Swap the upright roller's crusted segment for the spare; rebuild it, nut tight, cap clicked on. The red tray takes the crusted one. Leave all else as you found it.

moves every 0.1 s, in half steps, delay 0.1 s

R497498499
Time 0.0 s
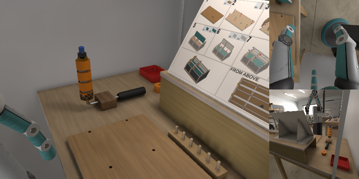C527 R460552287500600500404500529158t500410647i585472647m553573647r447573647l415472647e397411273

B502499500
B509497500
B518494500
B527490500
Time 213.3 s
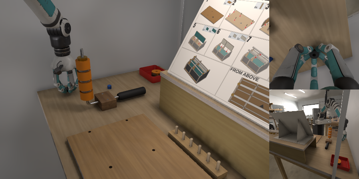C527 R432605461500600500436500577022t500482646i519494646m512515647r488516646l481495646e413472388

R501454474500474500500l523504486
R501442468498470501500
R502438465498466501500
R504436464500464500500
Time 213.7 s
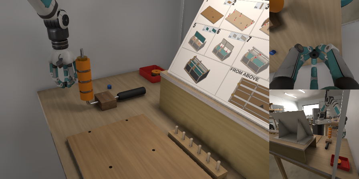C527 R432595455500600500422500563022t500482646i519494646m512515647r488516646l481495646e411463380

R504436463500464500500
R506436464500464500500m484481485l523505487
R509438465500464500500
R511438464498464501500
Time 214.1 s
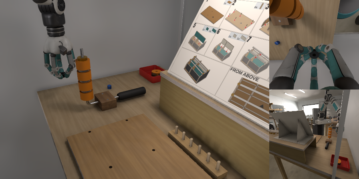C527 R433581448500600500408500539022t500482646i519494646m511516647r488516646l481495646e410454370

R513436466498464501500
R517436464500466500500r516482485l523504486
R519438465500466500500
R525440468500464500500
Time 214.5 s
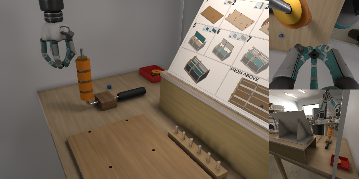C527 R436568441500600500401500514022t500482646i519494646m511516647r488516646l481494646e409447360

R528442471500464500500
R534442471498464501500
R539444471498464501500
R544448476500464500500
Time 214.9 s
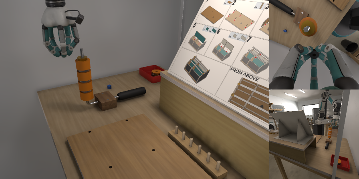C527 R443556435500600500401500486022t500482646i519494646m511516647r488516646l481494646e408443352

R549454478500464500500
R552464479499466498500
R552476484499470498500
R540490488500478500500
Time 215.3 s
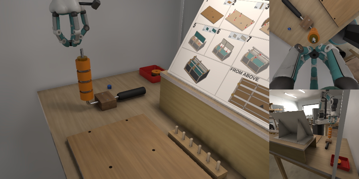C527 R453547430500600500408500461022t500482646i519494646m511516647r488516646l481494646e410442348

R527504492500484500500
R513514495500490500500
R503516497i478506486m485480484r517482485
hold
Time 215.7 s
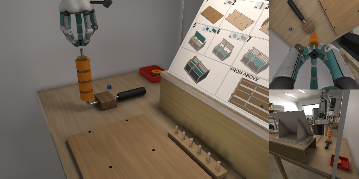C527 R458548429500600500413500452022t500482646i519494646m511516647r488516646l481494646e412443350

R499502498
hold
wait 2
R499500498
R499504498
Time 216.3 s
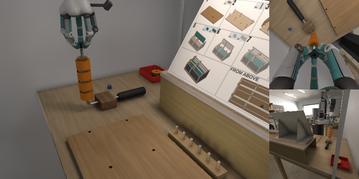C527 R458549429500600500412500452022t500482646i519493646m512515646r489516646l481494646e412443350

R501508497
R501510497
R501510497
R499510498
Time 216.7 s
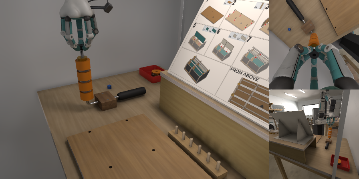C527 R458552429500600500412500452022t500482646i519493646m512515646r489516646l481494646e413443351

R499510498
R499510498
R501510497
R501510497
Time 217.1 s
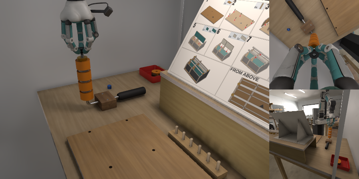C527 R458554429500600500412500452022t500482646i519493646m512515646r489516646l481494646e413444352

R501510497
R499508498
R499506498
hold
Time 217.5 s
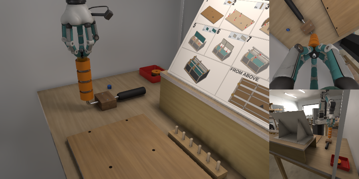C527 R458556430500600500412500452022t500482646i519493646m512515646r489516646l481494646e414444352

hold
R499502498500510500500
R499502496500522500500i478508486m484481485r517483486l523503486
R499502496500540500500
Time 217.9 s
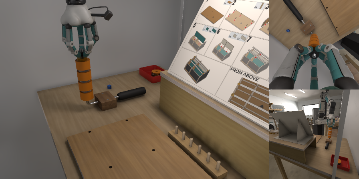C527 R458556430500600500409500458022t500481646i519493646m512515646r489516646l481494646e414444352

R499502498500560500500
R499502496500580500500
R499502496500596500500
R499502498500604500500
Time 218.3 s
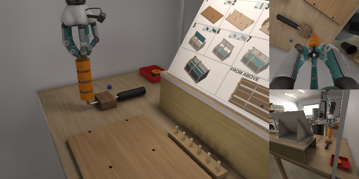C527 R458556430501600500401501513022t500481646i519494646m512515646r489516646l481494646e414444352

R499502498501604502500
R499502498501604502500
R499502498500606500500
R499502498500606500500
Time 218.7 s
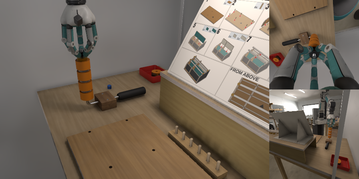C527 R458556429500600500438500578022t500481646i519494646m512515646r489516646l481494646e414444352

R499502498500604500500
R499502498500604500500
R499502498500606500500
R499502498500606500500
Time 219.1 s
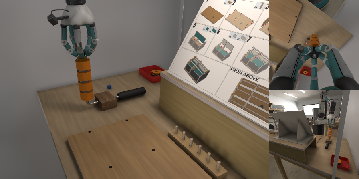C527 R458557429500600500510500599022t500481646i519494646m512515646r489516646l481494646e414444353

R499502498500604500500
R499502498502604499500m483482485r516482486l523502487
R499502498502606499500
R499502498500606500500
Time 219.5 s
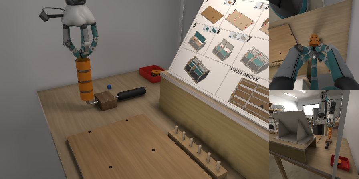C527 R458557429500600500577500564022t500482646i519494646m511515646r489516646l481494646e414444352

R501502497501604502500
R501502497500604500500
R499502498500606500500
R499502498500606500500
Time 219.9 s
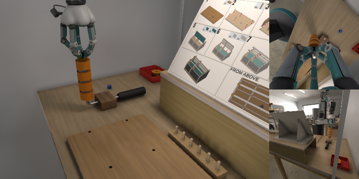C527 R458557430500600500600500492022t500482646i519494646m511516646r488516646l481494646e414444353

R501502497502606499500
R501502496500604500500
R501502496500604500500
R499502498500606500500
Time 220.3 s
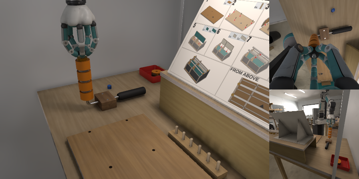C527 R458557430500600500566500425022t500482646i519494646m511515646r488516646l481494646e414444353

R499502496500606500500
R499502496500604500500
R499502496500592500500
R499502496500576500500
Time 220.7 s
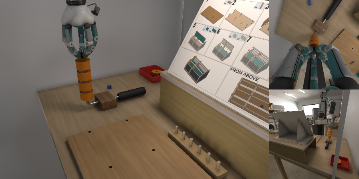C527 R458557430500600500498500400022t500482646i519494646m511515646r488516646l482494646e414444352

R499502496500556500500
R499502496500536500500
R499502496500518500500
hold
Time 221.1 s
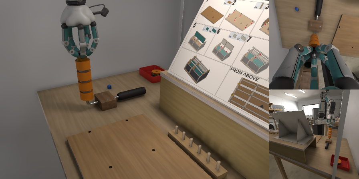C527 R458557430500600500469501405022t500481646i519494646m511515646r488516646l482494646e414444352

hold
R499498498i477506486m485481485r517483486l523504487
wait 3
Rt500516491i478507487m485482486r515484487l522503488
R499500498500502500500t500508496i489503495m492491494r508492495l511502495
R499502496t500499500i499500500m500499500r501500500l501500500
R499502496500492500500i501500500m500501500r500501500l499500500
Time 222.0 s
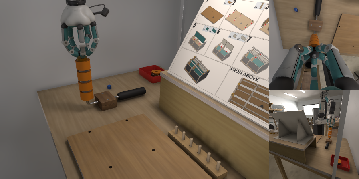C527 R458557430500600500468500405023t500481646i519493646m512516646r488516646l481494646e414444352

R499502498500478500500m500501500r500501500
R499502498498458501500t500500499i500500499r500501499l499500499
R501500497500438500500t500499499i501499499m501501499r499501499
R501498497500418500500t500495499i504498499m503504499r497504499l495498499
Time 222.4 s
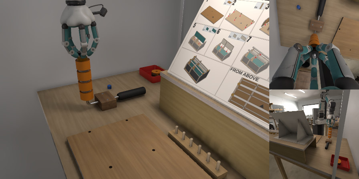C527 R458557430500600500491500400027t500479647i521493646m512517647r487518646l480494646e414444353

R501496497500402500500t500494500i505498500m504505499r497505500l495498500
R499498498500394500500i503499501m503504500r498503501
R499498498500392500500t500498501m502502501
R499498498500392500500m500500501l499500501
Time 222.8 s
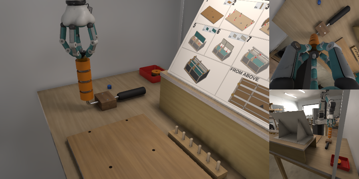C527 R458557429500600500559500420038t500473646i525491646m516522646r484521646l475492646e414444352

R501498497500394500500t500501500i500501500
R501498497500394500500
R501498497501394502500
R499498498501392502500
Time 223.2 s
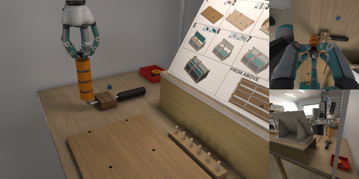C527 R458557429500600500599500486037t500473647i525492647m516522647r484521647l474492647e414444352

R501498497500392500500
R501498497500394500500
R499500498500394500500
R499500498500392500500
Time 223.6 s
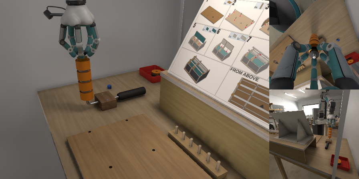C527 R458557429500600500579500561037t500473647i525492647m516522647r484521647l474492647e414444352

R499498498500392500500
R501498497500394500500
R501498497500394500500
R499498498500392500500
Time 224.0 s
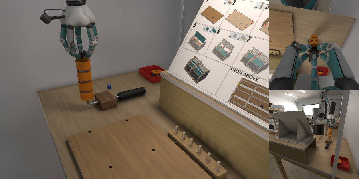C527 R458557429500600500511500599037t500473647i525492647m516522647r484521647l474492647e414444352

R499498498500392500500
R499498498500394500500
R501498497500394500500
R501500497500392500500
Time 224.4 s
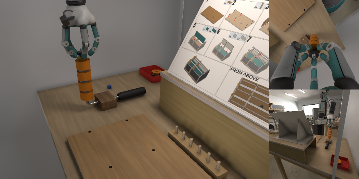C527 R458557430500600500436500577037t500473647i525492647m516522647r484521647l474492647e414444352

R501500497500392500500
R499498498500394500500
R499498498500394500500t500502500i498501500m499498500r501498500l502501500
R499498498500392500500t500505500i495502500m497496500r503496500l505502500
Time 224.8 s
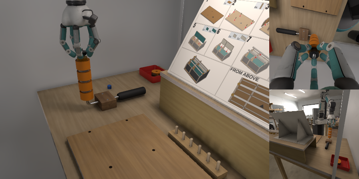C527 R458557429500600500400500508037t500473647i525492647m516521647r484521647l474492647e414444353

R501498497500396500500m497495500r503496500l505502500
R501498497500410500500t500505500i495501500m497495500r503496500l506502500
R501498497500428500500t500502499i496501498m498497498r503497498l504501498
R499498498501450502500t500507496i489503494m493491494r507491494l511503494
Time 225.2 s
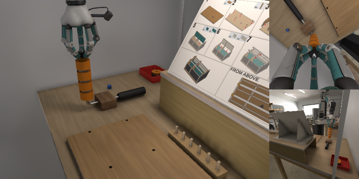C527 R458557429500600499420500440027t500479647i521494647m513517647r487518647l480494647e414444353

R499498498503472501500t500513493i482506489m489485489r512484489l518506489
R499498498502496499500t500516491i478507486m487482486r514481486l521507486
R499496498500516500500i479507487m488482487l520507487
R499496498500540500500
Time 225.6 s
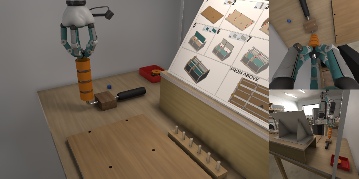C527 R458557429500600500429500429023t500480645i518493645m511515645r488516646l482494645e414444353

R499496498500560500500l520506488
R499496498500582500500i480509487m487484488l520505488
R501496497500598500500
R501496497500606500500
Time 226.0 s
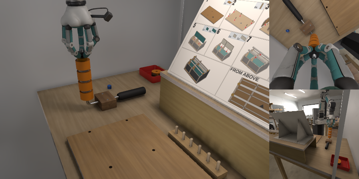C527 R458557430500600500404500472023t500480645i518493645m512515645r488516646l482495645e414444353

R499496498500608500500
R499496498500608500500
R499496498500606500500i480510487l520504488
R499496498500606500500
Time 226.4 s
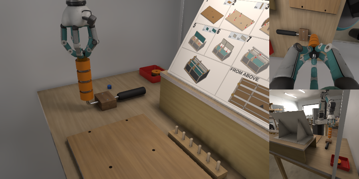C527 R458557430500600500413500549023t500480645i518493645m512515645r488516646l482495645e414444353

R499496496500608500500
R499496496500608500500
R499496498500608500500
R499496498500606500500
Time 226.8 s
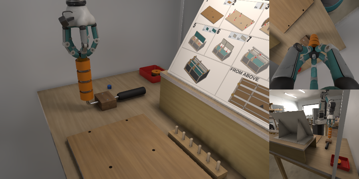C527 R458557430500600500475500597023t500480645i518493645m511515645r488516646l482494645e414444353

R499496498500606500500
R499496498500608500500
R499496498500608500500i481510487
R499496498500608500500
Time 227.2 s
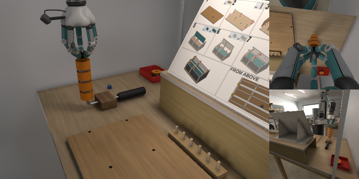C527 R458557430500600500552500585023t500480645i518493645m511515645r488516646l482494645e414444353

R499496498500608500500
R499496498500606500500
R499496498500606500500
R499496498500608500500
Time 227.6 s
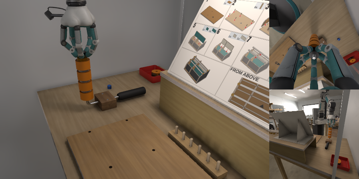C527 R458557430500600500597500523023t500481645i518494645m511515645r488516646l482494645e414444353

R499496498502608499500
R499496498502606499500
R499496498500606500500
R499496498500608500500
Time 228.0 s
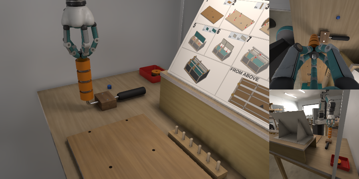C527 R458557430500600500584500446023t500481645i518494645m511515645r488516646l482494645e414444353

R499496498500608500500
R499496498500608500500i481511488l520504489
R499496498500604500500
R499496498500590500500
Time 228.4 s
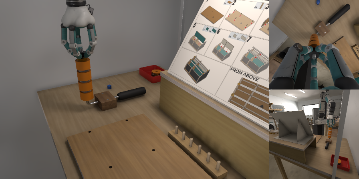C527 R458558430500600500520500402023t500481645i519494645m511515645r488516646l482494645e414444353

R499496498500572500500
R499496498500550500500
R499496498500530500500
R499496498500514500500
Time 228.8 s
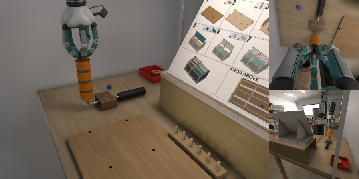C527 R458558430500600500473500404023t500480645i519494645m511515645r488516646l482494645e414444353

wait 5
R499494498
hold
hold
R499494498500502500500t500508496i490506494m494491495r507490494l510503495
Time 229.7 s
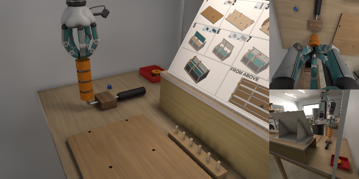C527 R458557430500600500469500405023t500480645i519494646m511515645r488516646l482494646e414444353

Rt500499500i499500500m500499500r500499500l501500500
R499494498500492500500i501500500m500501500r500501500l499500500
R499496498502478499500
R499496498500458500500t500500499i500500499m500500499r500500499l500500499
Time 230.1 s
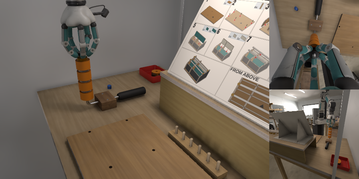C527 R458557430500600500476500403028t500479646i521494646m512518646r487518647l480494646e414444353

R499498496500440500500t500499499i501500499m501500499r500500499l499500499
R499500498500418500500t500497499i502499499m502501499r498502499l497499499
R501498497500402500500t500497500i503499500r498502500l497499500
R501498497500394500500t500499500i502499500
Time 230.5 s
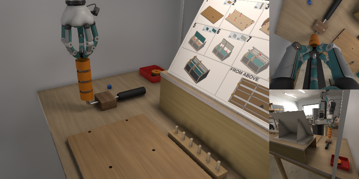C527 R458557430500600500533500406031t500476645i523493645m514519645r486519645l478493645e414444353

R501498497500394500500m501501500l498499500
R499500498500394500500t500499501i501499501m501502501r499502501l498499501
R499500498500392500500i501499501l498499501
R499498498500392500500t500498501m501502501
